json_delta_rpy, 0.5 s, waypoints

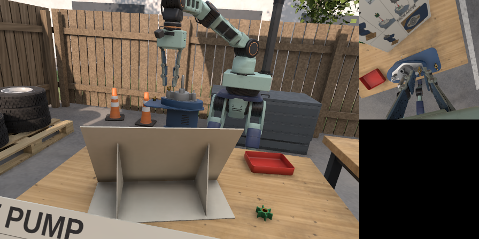R 645 -246 330, -1 0 -100, 5 -100 0, 25. Base. Camera 1473 43 479, -91 -26 -33, -30 95 7

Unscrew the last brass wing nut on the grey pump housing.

{"arm": {"position": {"x": 0.6, "y": -1.9, "z": -14.0}, "rotation": {"roll": 0.0, "pitch": -0.5, "yaw": -8.6}}}
